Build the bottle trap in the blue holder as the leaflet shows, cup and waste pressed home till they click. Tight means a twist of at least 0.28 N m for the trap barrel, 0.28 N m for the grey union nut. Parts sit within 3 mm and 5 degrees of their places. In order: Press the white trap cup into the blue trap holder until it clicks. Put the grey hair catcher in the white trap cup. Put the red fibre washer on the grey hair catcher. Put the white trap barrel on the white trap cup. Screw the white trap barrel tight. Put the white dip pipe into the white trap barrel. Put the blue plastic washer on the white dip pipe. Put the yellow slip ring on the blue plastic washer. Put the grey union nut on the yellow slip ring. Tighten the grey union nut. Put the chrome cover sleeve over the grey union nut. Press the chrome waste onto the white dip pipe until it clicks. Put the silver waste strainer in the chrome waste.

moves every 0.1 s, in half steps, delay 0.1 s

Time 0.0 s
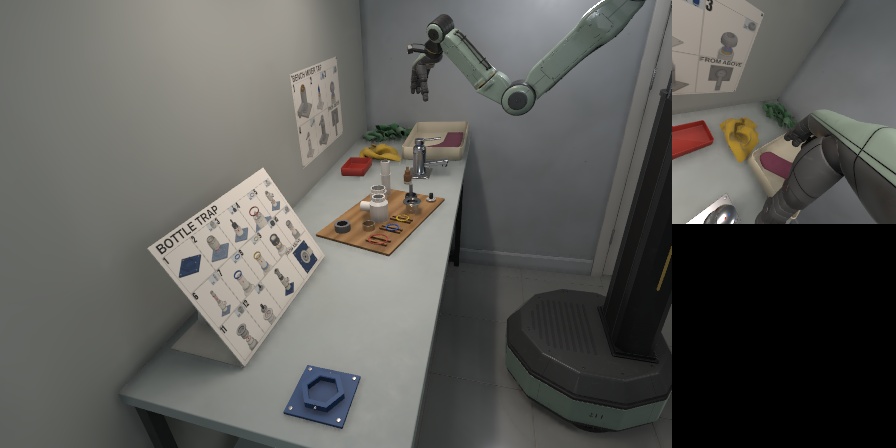C528 R574576650496600503489496599115t519487648i527625649m505626650r484626645e643575588

hold
B500500502
B500500506
B500500511
B500500517
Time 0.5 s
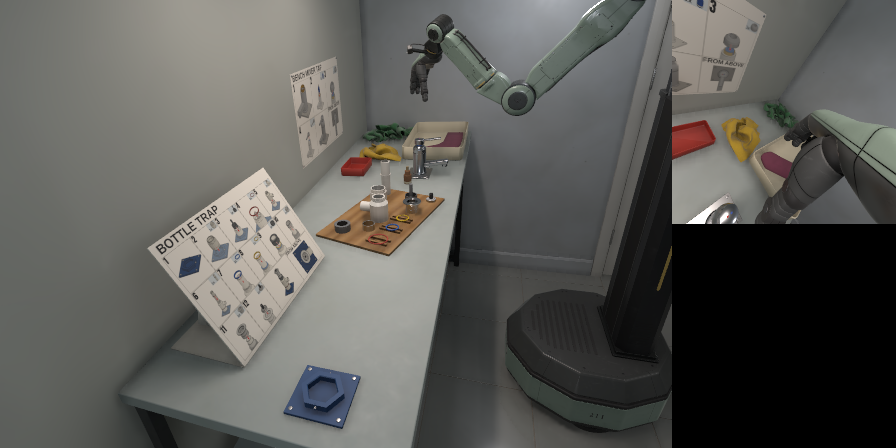C528 R573576648496600503488496599115t519487648i527625649m505626650r484626645e642575587

B500500523
R499500497 B500500529
B500500533
B500500538
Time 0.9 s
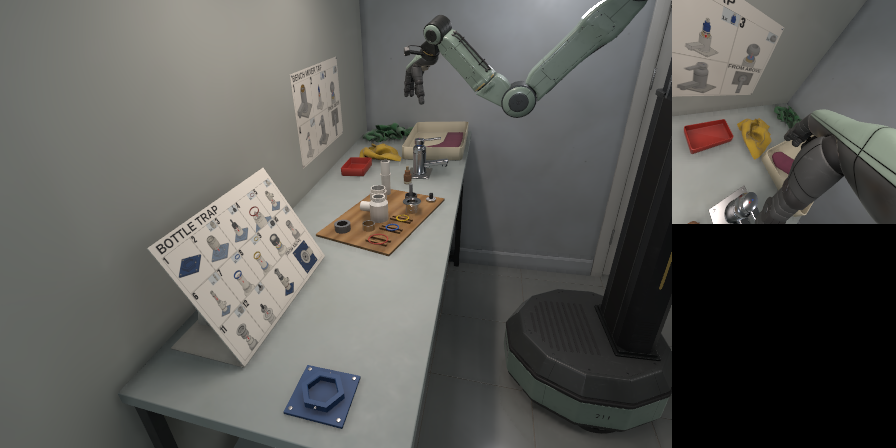C528 R565576636495600503480496598115t519487648i527625649m505626650r484626645e640575582

B500500543
B500500547
R499500497 B500500551
B500500555
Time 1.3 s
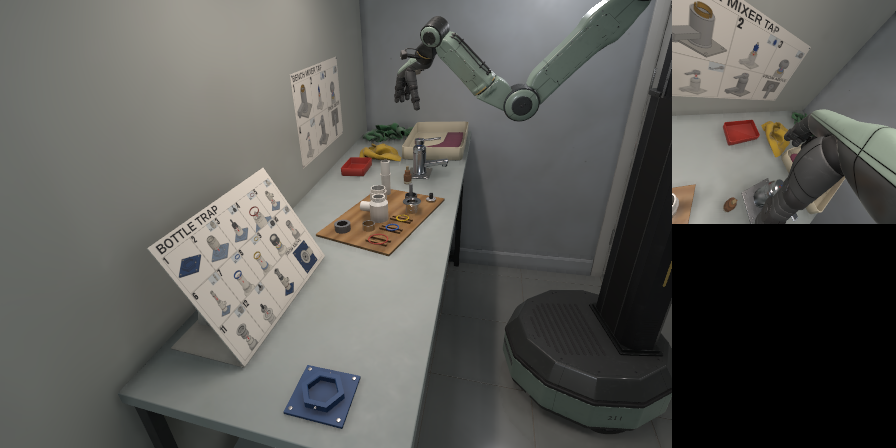C528 R555576615495600502467496594115t519487648i527625649m505626650r484626645e637575571

B500500558
B500500560
B500500563
B500500565
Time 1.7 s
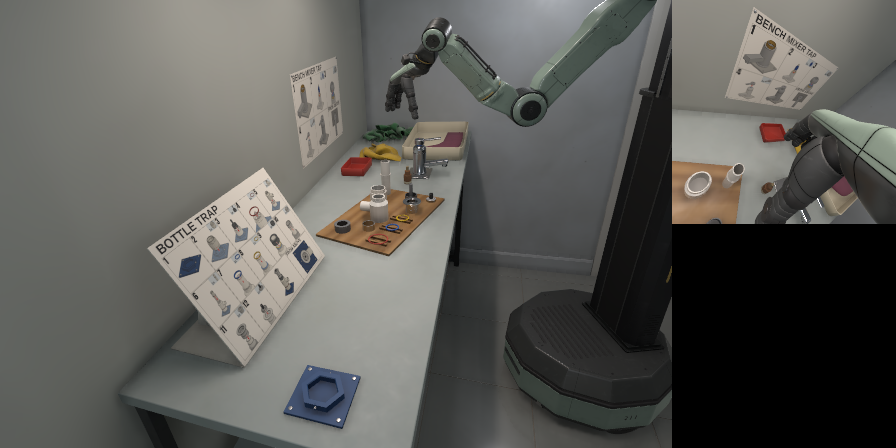C528 R546576583495600501451496587115t519487648i527625649m505626650r484626645e634575556

R501498498 B500500567
B500500568
B500500569
B500500569
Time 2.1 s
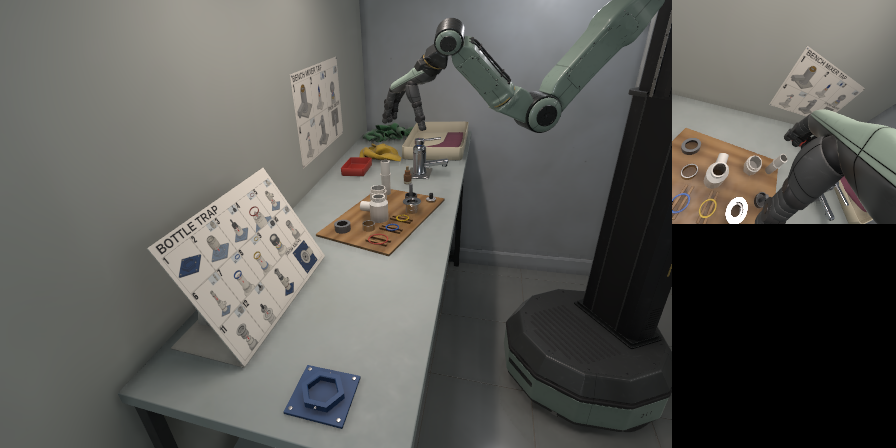C528 R543576546495600500434496575115t519487648i527625649m505626650r484626645e635575538

B500500568
B500500567
B500500566
B500500565
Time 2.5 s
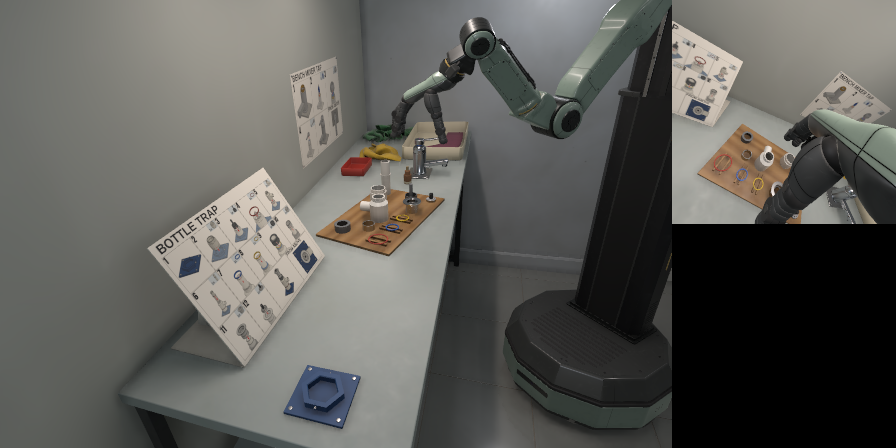C528 R548576509495600499419496559115t519487648i527625649m505626650r484626645e640575520

B500500563
B500500560
R499500502 B500500556
B500500553
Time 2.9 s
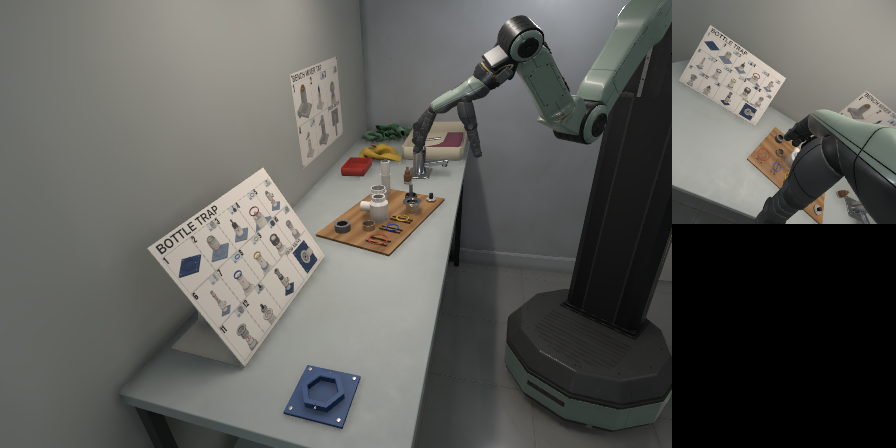C528 R559576477495600498410496543115t519487648i527625649m505626650r484626645e647575505

B500500549
B500500546
B500500541
B500500536
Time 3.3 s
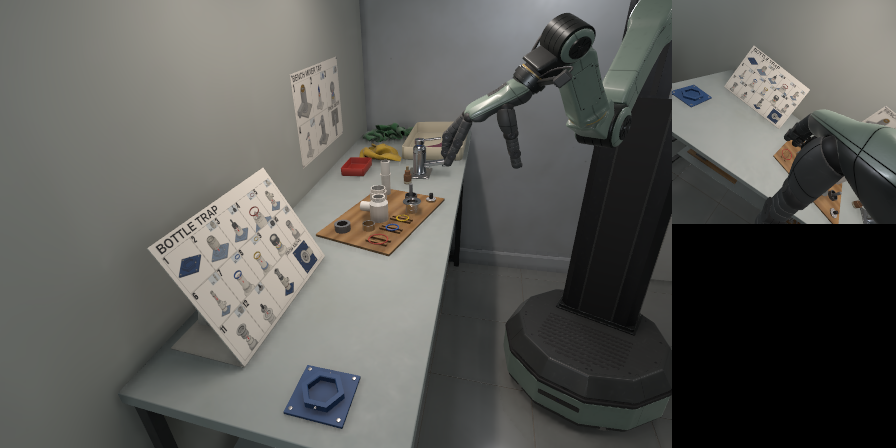C528 R572576454495600497404496529115t519487648i527625649m505626650r484626645e655575494

R499500502 B500500531
B500500526
R499500502 B500500521
B500500515
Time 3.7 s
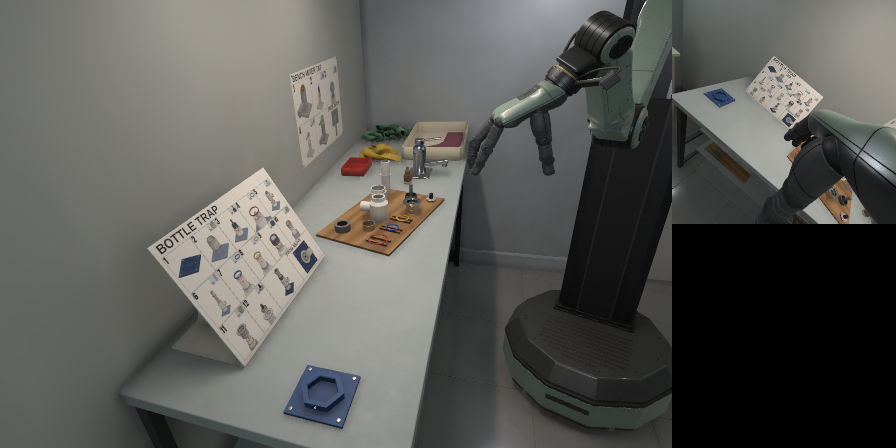C528 R581576441495600497402496520115t519487648i527625649m505626650r484626645e661575488

R499500502 B500500510
hold
B503500501
B508500499
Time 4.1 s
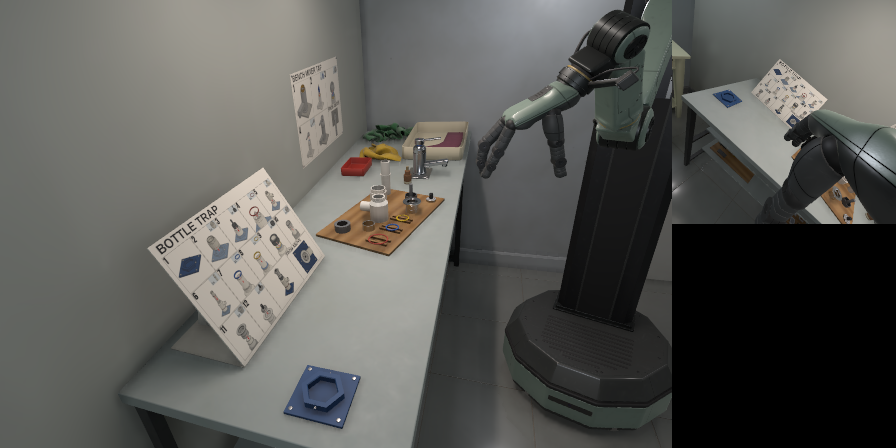C528 R584576438495600497402496517115t519487648i527625649m505626650r484626645e663575486

B514500499
B521500499
R497502497 B527500499
B532500500
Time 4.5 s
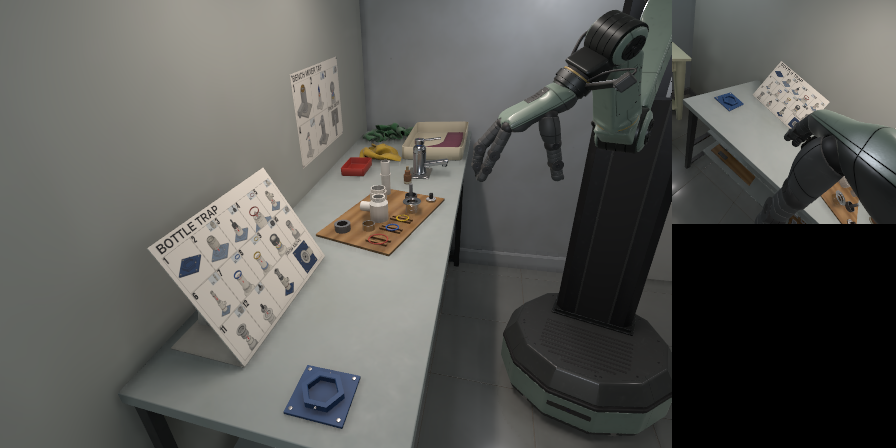C528 R580576432495600497402496518115t519487648i527625649m505626650r484626645e659575482

B537500500
B542500499
B547500499
B551500500
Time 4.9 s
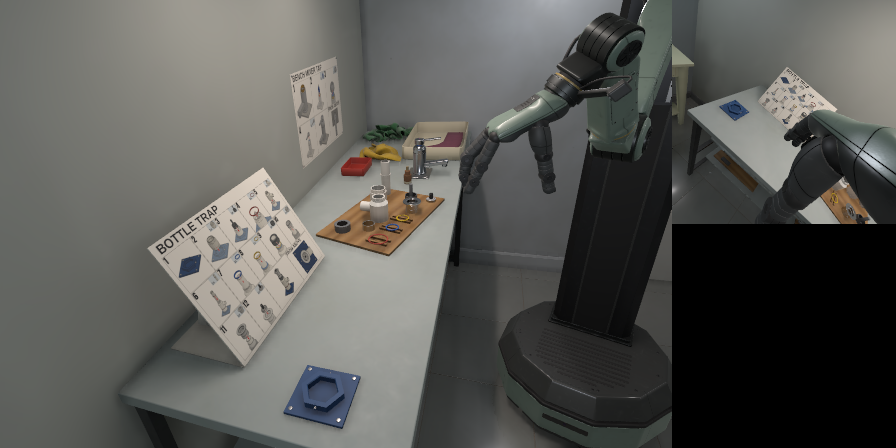C528 R569576418495600497402496518115t519487648i527625649m505626650r484626645e650575469

B555500500
B558500499
B560500499
B562500499
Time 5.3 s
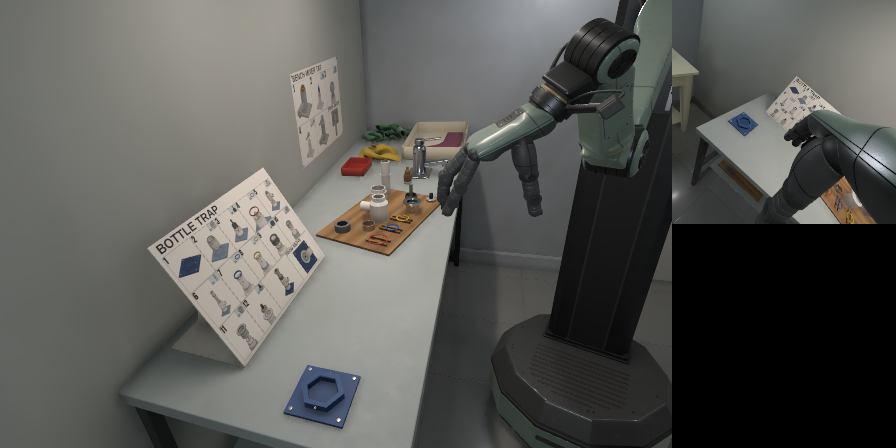C528 R554576398495600497402496518115t519487648i527625649m505626650r484626645e635575449

B563500499
B563500499
B564500500
B563500500
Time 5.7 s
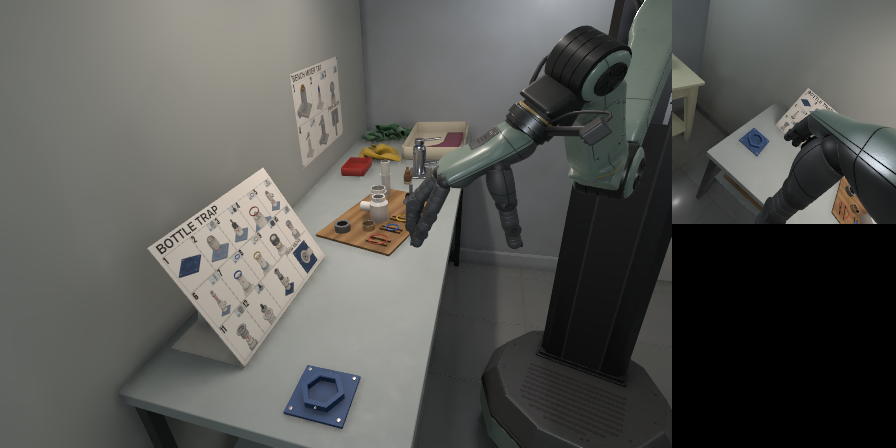C528 R537576376496600497402496518115t519487648i527625649m505626650r484626645e619575427

B562500499
B560500499
B557500499
B554500499
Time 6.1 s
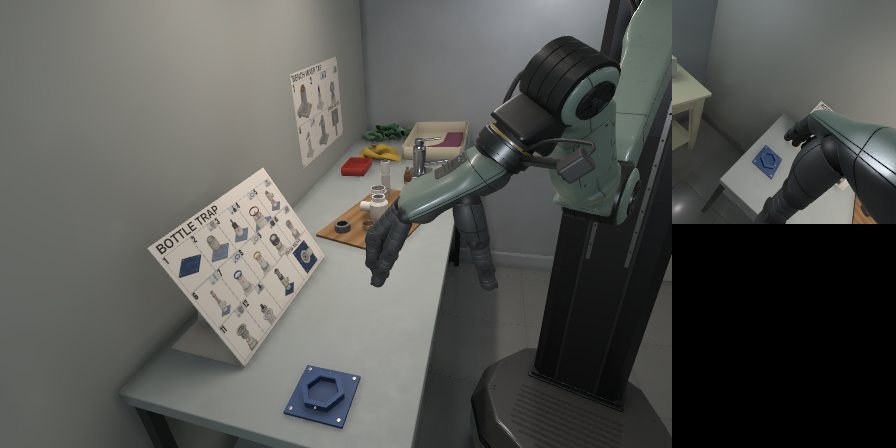C528 R521576354496600497402496518115t519487648i527625649m505626650r484626645e602575405

B551500500
B547500500
B542500500
B537500499
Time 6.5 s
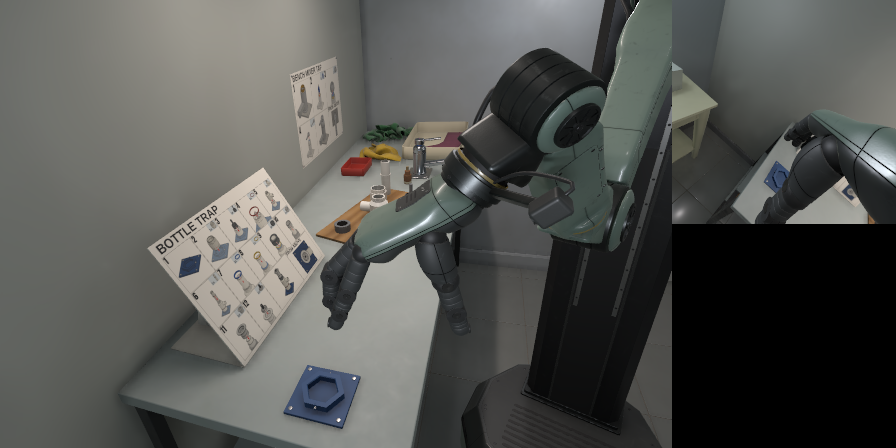C528 R508576336496600497402496518115t519487648i527625649m505626650r484626645e588575386

B532500499
B526500500
B520500500
B515500500
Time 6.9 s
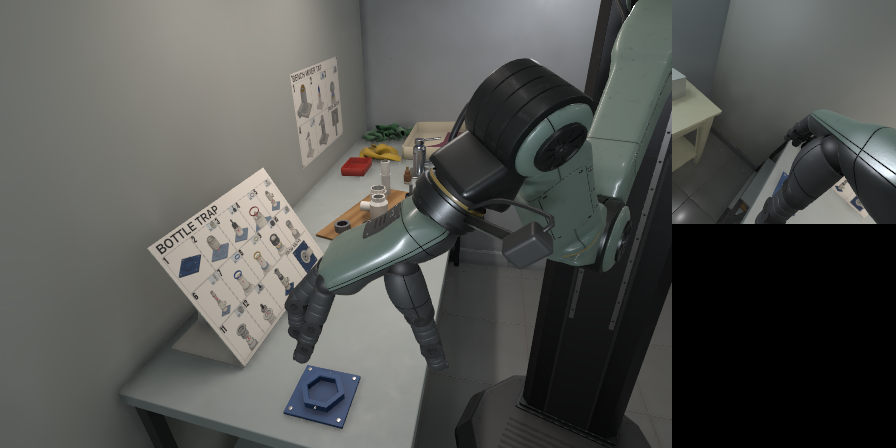C528 R500576326496600497402496518115t519487648i527625649m505626650r484626645e580575375

B508500500
B502500499
B500500495
B500500489
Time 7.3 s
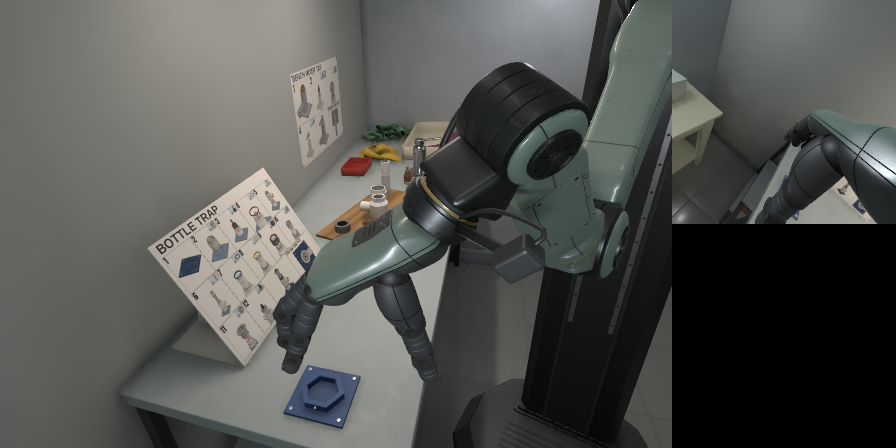C528 R498576324496600497402496519115t519487648i527625649m505626650r484626645e577575372

B500500481
B500500474
B500500468
R499500504 B500500463
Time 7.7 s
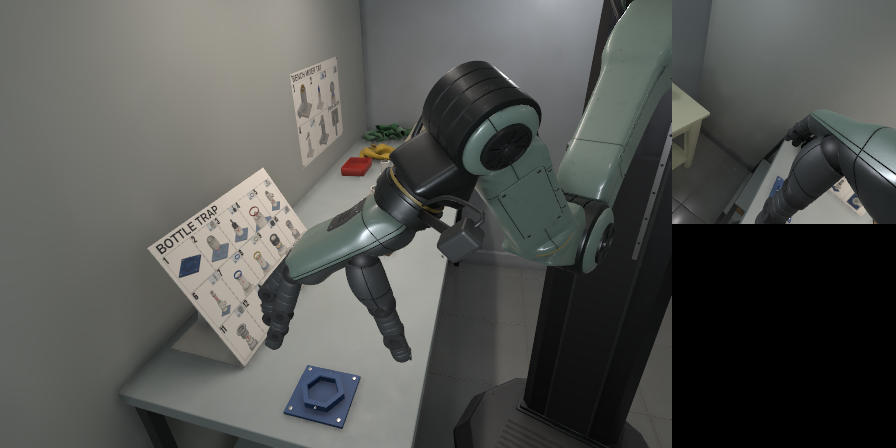C528 R491576333495600497403496525115t519487648i527625649m505626650r484626645e574575375

B500500457
B500500451
B500500447
B500500443
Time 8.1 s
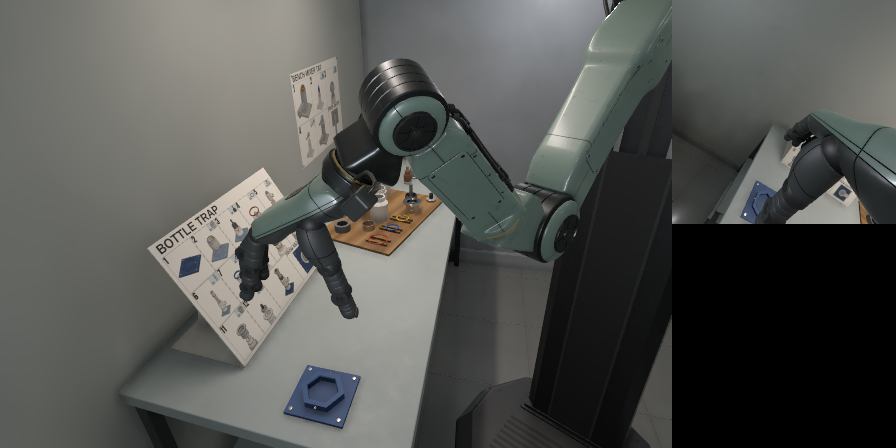C528 R478576355495600498408496538115t519487648i527625649m505626650r484626645e566575384

B500500440
R499498502 B500500437
B500500435
B500500433
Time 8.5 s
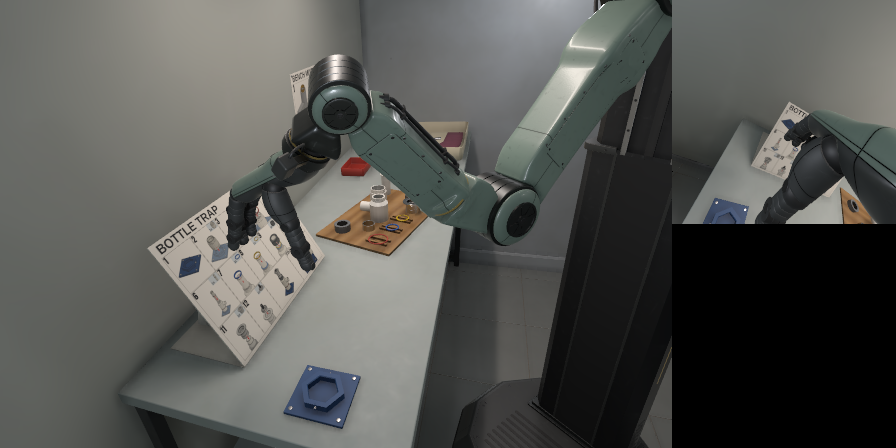C528 R465576386495600499417496555115t519487648i527625649m505626650r484626645e558575397

B500500433
B500500433
B500500434
B500500435
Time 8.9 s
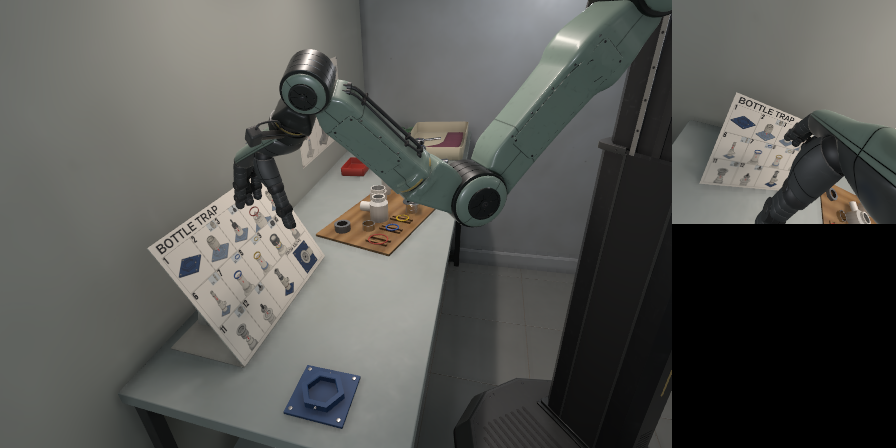C528 R459576422495600500430496571115t519487648i527625649m505626650r484626645e552575414

B500500438
B500500441
B500500444
B500500448
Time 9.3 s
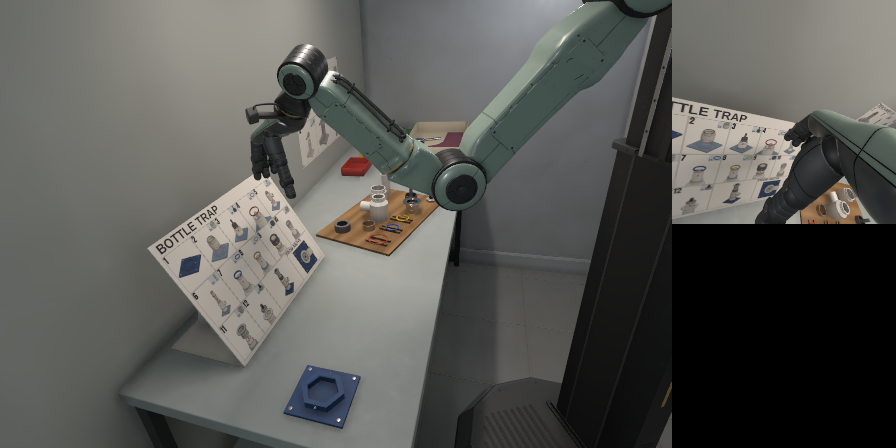C528 R459576456495600501444496583115t519487648i527625649m505626650r484626645e549575431

B500500453
R501500498 B500500458
B500500464
B500500470
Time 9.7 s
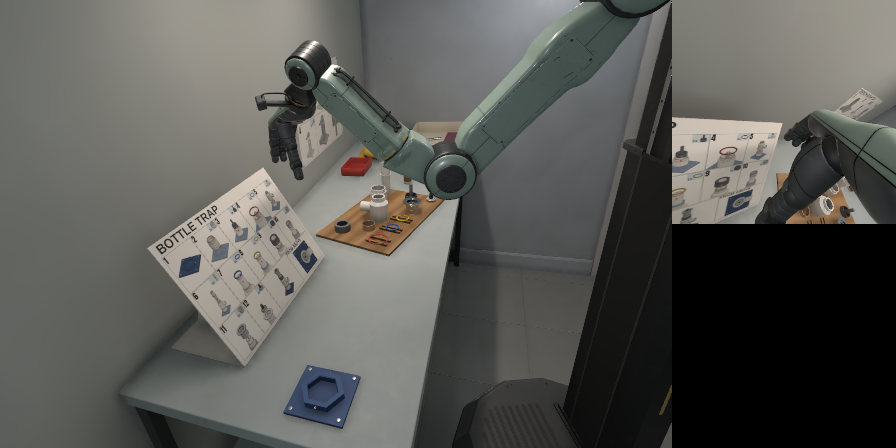C528 R464576480495600502457496590115t519487648i527625649m505626650r484626645e550575444

B500500476
R501500498 B500500483
R499500496 B500500490
hold
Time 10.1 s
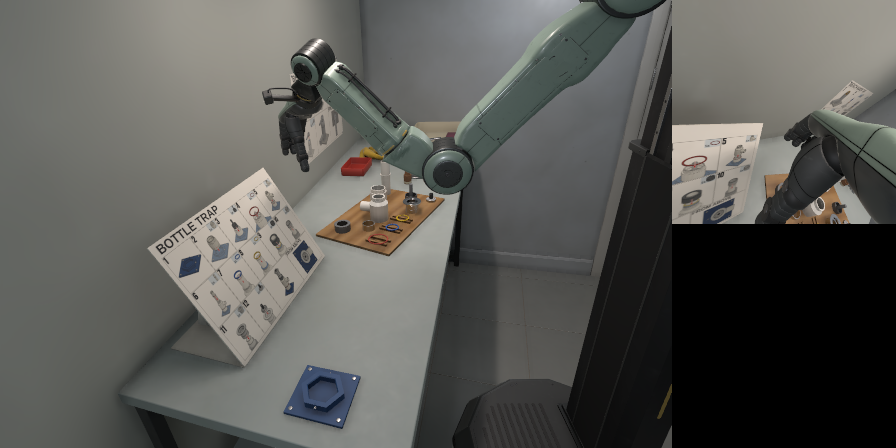C528 R468576492495600502463496593115t519487648i527625649m505626650r484626645e550575450

hold
B500500500
Rm500498500
Ri497500500m500477498r500488501
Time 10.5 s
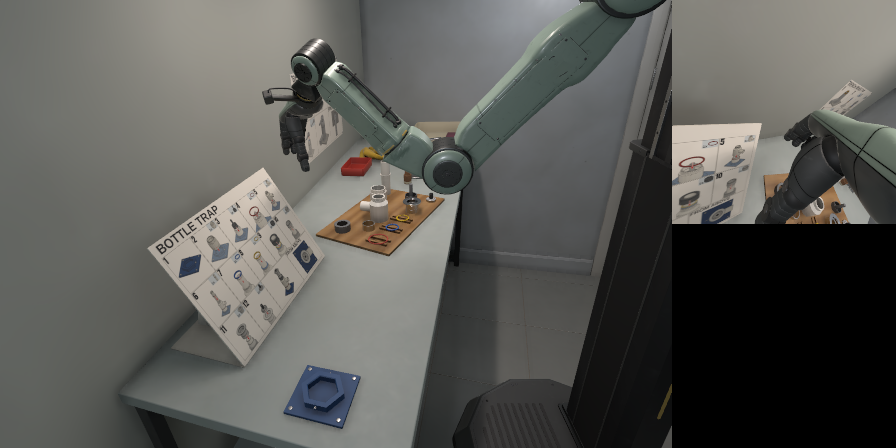C528 R468576492495600502463496593115t519487648i527625649m505626650r484626645e551575450

Ri495500500m501448482r500451492
Ri494500499m502437455r502431465
Ri495500499m502457451r503444438
Rm502483467r504476447
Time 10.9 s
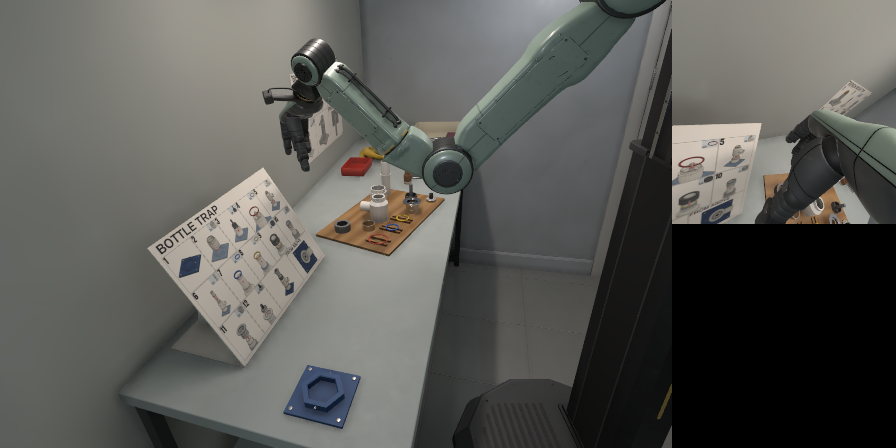C528 R468576492495600502463496593085t519487647i521622650m506561616r484560621e551575450

hold
Rm500498492
Ri500501500m500500494
R510504509t500503501i500498500
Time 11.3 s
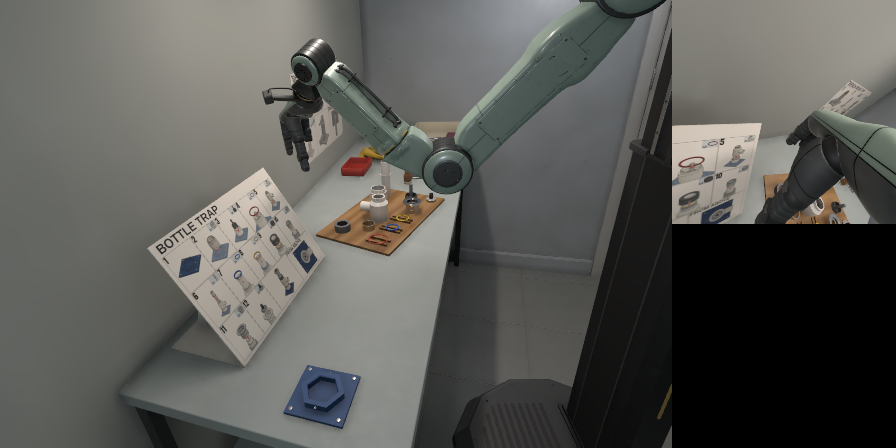C528 R468576492495600502463496593080t520487647i520620650m508552592r487549580e551575450

R522512522t500507501i500494500m500500499
R540520538499506504500t500510501i500492500
R555526551495514509500t500510500i500491500
R565532560494522513500t500510500i500491500
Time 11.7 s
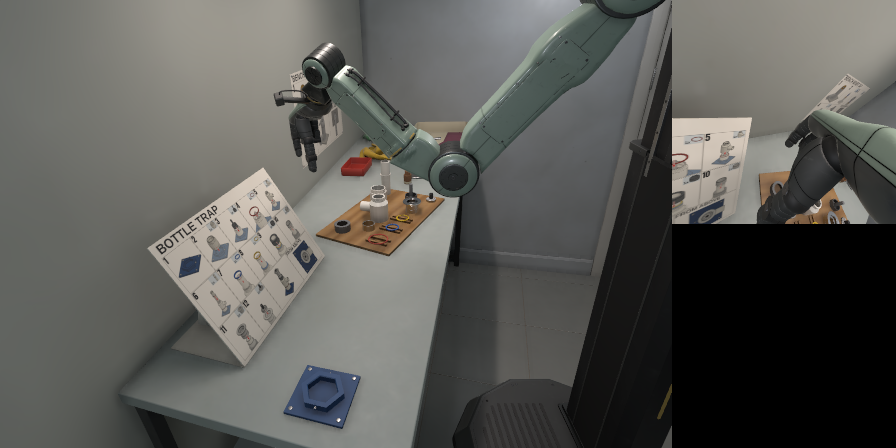C528 R474579498493600502466496594067t520496649i520612650m508552589r487549580e555578452

R571538569495526517500t500510500i500496500
R571540569496528520500t500505500i500496500
R569540566496530520500t500504500i500498500
R568538563498532518500t500503500i500496500r500500499
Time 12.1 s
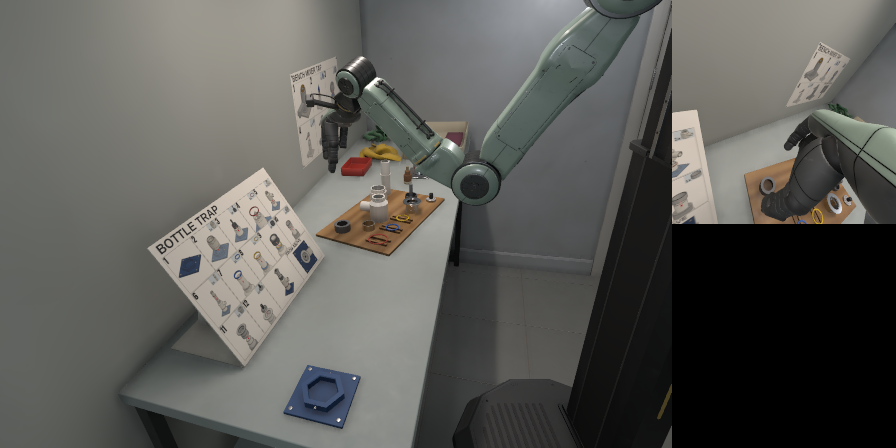C528 R489588513479598500486497599053t520506649i520604650m508552589r487549580e569586456

R566538563498530518500t500512500i501489500m500500497r500500496
R562540562500530519500t499500500i500501500m500500501r499500500
R561540559502530520500t500498500m500500501r500500501
R560540557504530520500t500495500
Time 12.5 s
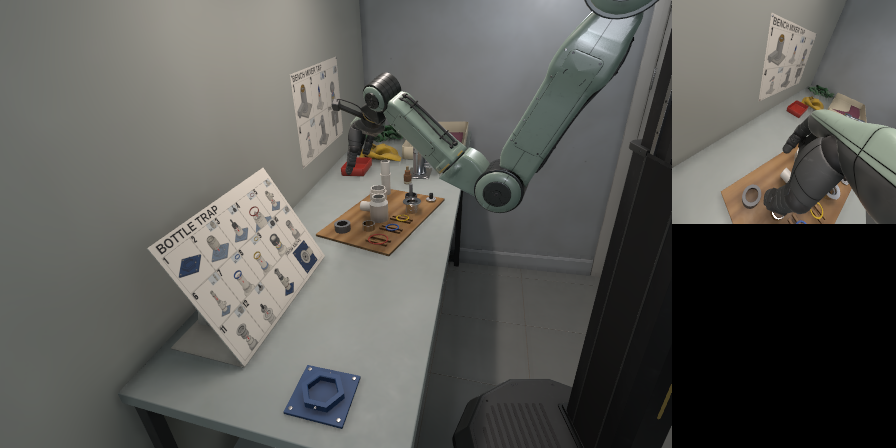C528 R503596527465594505510499599046t519512649i520600650m508552589r486549579e582592456

R557540558504532520500i500501500
R555544559506532521500
R555546559507530519500
R557550560507530519500
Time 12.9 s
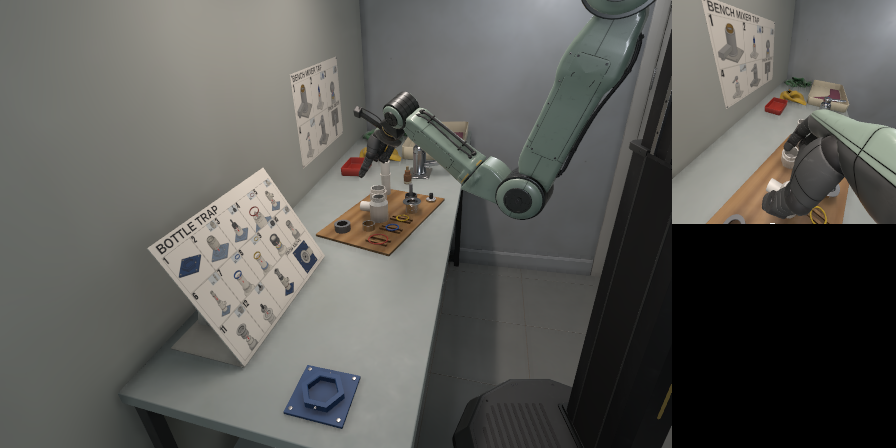C528 R515605541453587517533499594050t520509649i520603650m508552590r487549580e594596453

R554552561509532519500
R551556564511532518500
R548562566512530516500
R539564563510526514500
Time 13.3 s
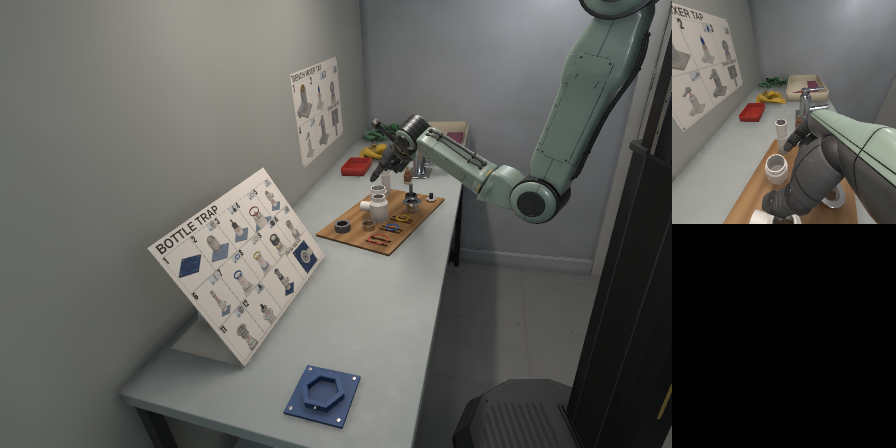C528 R526617556447578534554500584050t520509649i520603650m508552590r487549580e601598450

R526564557511522512500
R511554543508516507500
R502542528505510504500
R495528517
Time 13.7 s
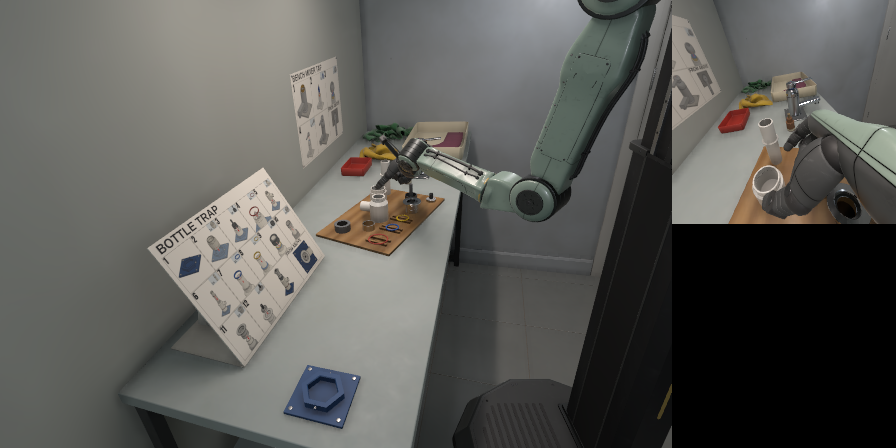C528 R531629567447571545565501576050t520509649i520603650m508552590r487549580e602598452

R493516508
R497506503
hold
hold
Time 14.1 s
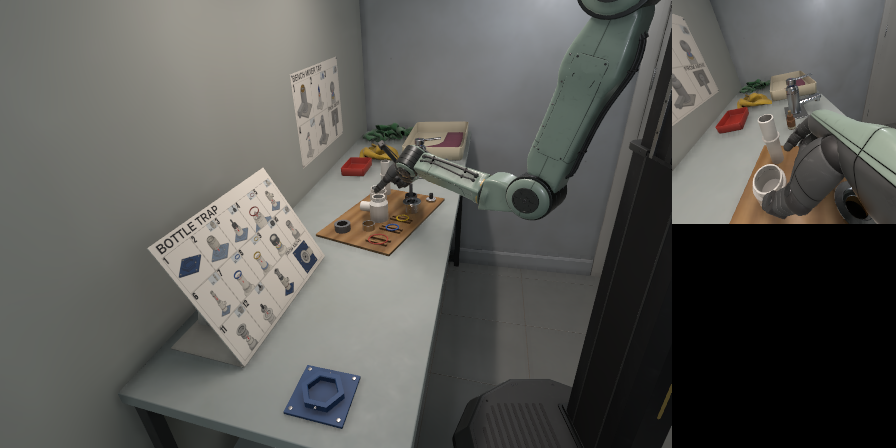C528 R531632569447571547566500575050t520509649i520603650m508552590r487549580e601597453

R485500489500502500500
R471502480500504500500
R471508485500514500500
R479514493498524499500
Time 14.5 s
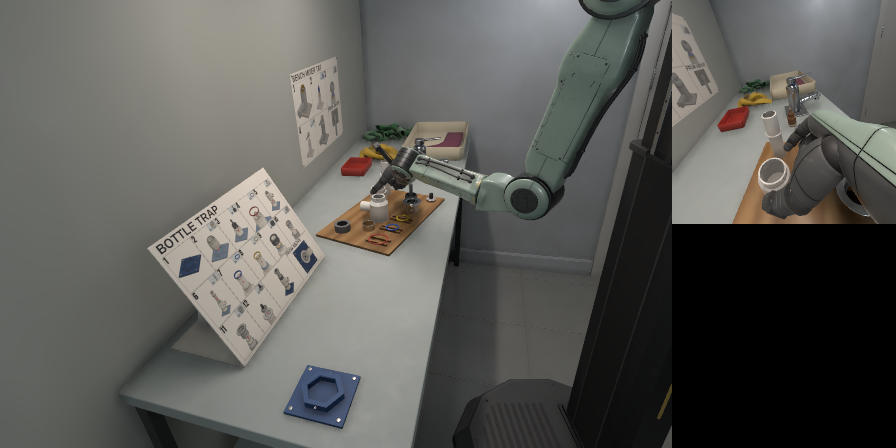C528 R527633567448571548568500573050t520509649i520603650m508552590r487549580e599597453

R485516501499526497500
R489518507501524498500
R490522512500516500500
R489524513500508500500
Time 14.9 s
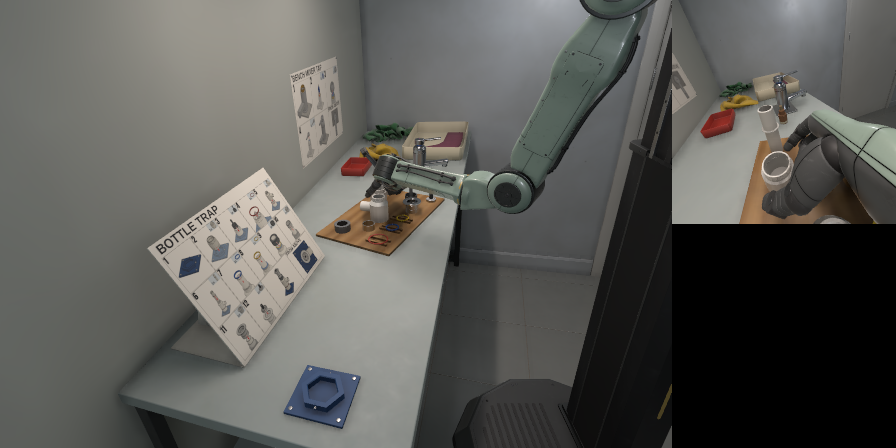C528 R524637568458571557581500559050t520509649i520603650m508552590r487549580e591595458

R493518510
R496510505
hold
hold
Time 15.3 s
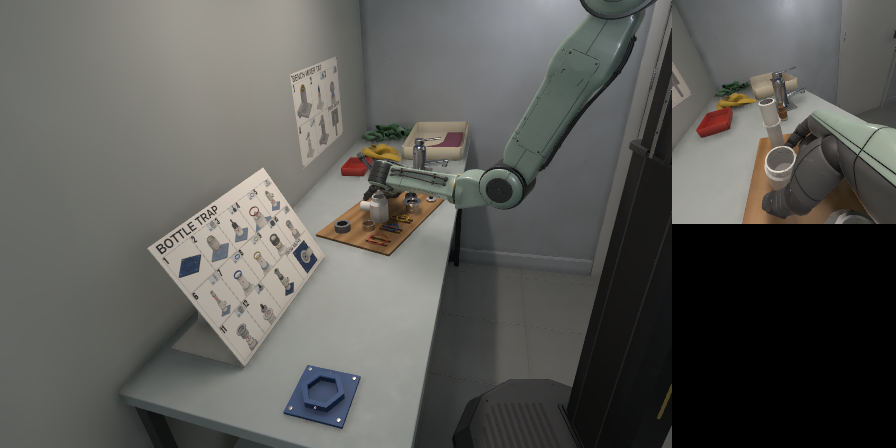C528 R523640570460571558582500557050t520509649i520603650m508552590r487549580e587593461

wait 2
Rt500501500
R498502499t500505500i500497500
hold
R500500500t500504500i500497500
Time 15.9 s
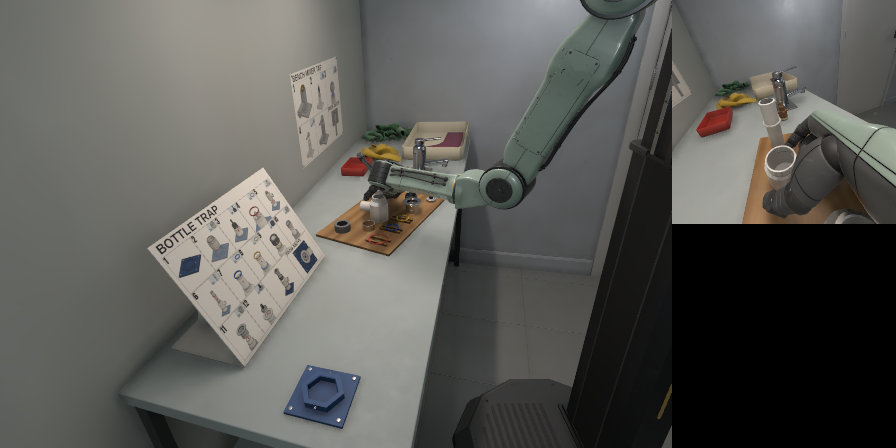C528 R523641570460571558582500557047t520511649i520602650m508552590r487549580e587593461

Rt500504500i500496500
Rt500504500
Rt500504500i500496500
Rt500504500i500496500
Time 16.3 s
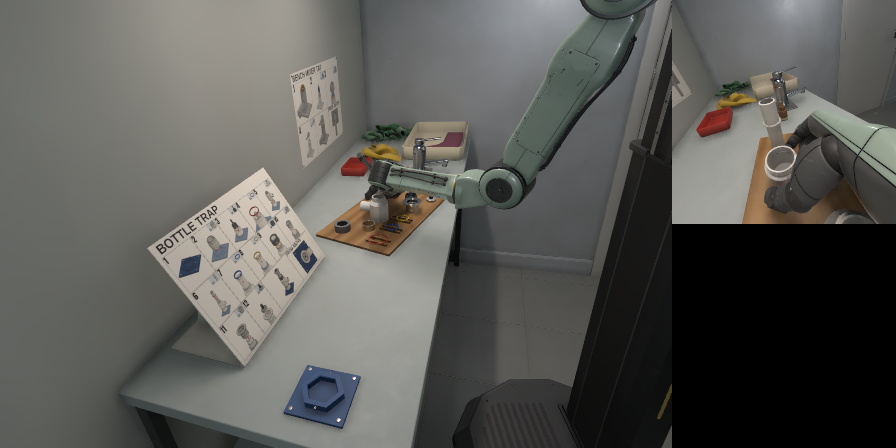C528 R523640570460571558582500557040t520516649i520598650m508552590r487549580e587593461

Rt500504500i500495500
Rt500504500i500495500
Rt500500499i500499500
Rt501510499i501490499m500500498r500500498
Rt501520497i502480497m500500496r500500496
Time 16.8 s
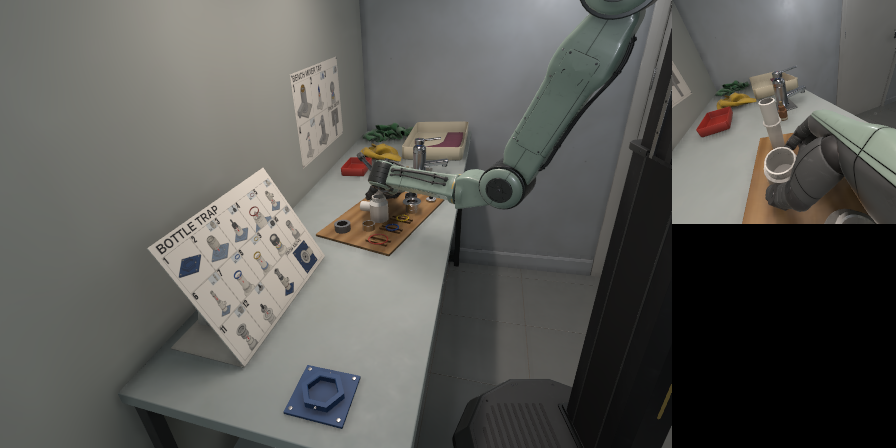C528 R523640570460571558582500557035t519519649i520594650m508552590r487549580e587593461

Rt502526495i503475494
Rm500500496r500500497
R500498500t502527494i503474494m500500496r500500497
R501484498m500500496r500500497
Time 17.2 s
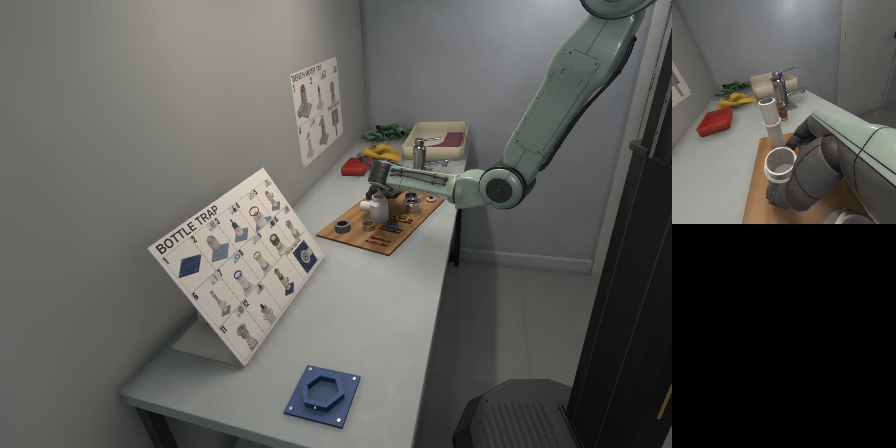C528 R523641570460571558582500557032t520521649i520592650m508552585r487549575e587593461

R499464497m500500496r500500497
R490444486500496500500m500500496r500501497
R481430475500490500500
R470430457500484500500m500501497r500501497
